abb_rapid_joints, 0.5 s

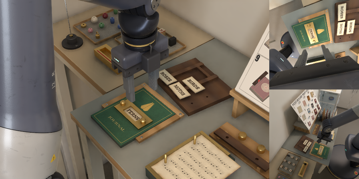R joints -19 24 101 0 55 116, 420 122 114, 0 0 -100, 99 -12 0, 50. Torso joints 455. Camera -31 -360 686, 50 56 -65, 72 -69 -4
MoveAbsJ [-18.7,24.1,100.8,-0.1,55.2,115.8], vmax, fine, tool0;
g_MoveTo 50.3;
Set_torso [454.8];

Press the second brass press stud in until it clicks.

Stop;
